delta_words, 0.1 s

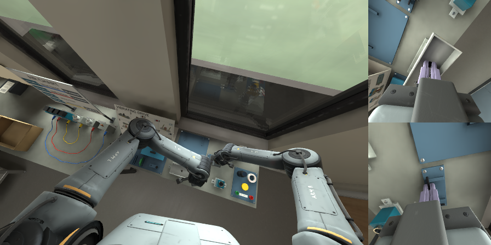R 221 951 65, 0 100 0, 29 0 96, 5. L 60 821 -29, 0 100 0, 7 0 -100, 8. Base. Head 8 69. Camera 967, 0 93 36, 100 0 0

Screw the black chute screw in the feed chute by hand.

R right 0 tipaway 0 close 5 L cw 26 close 8 B500500500
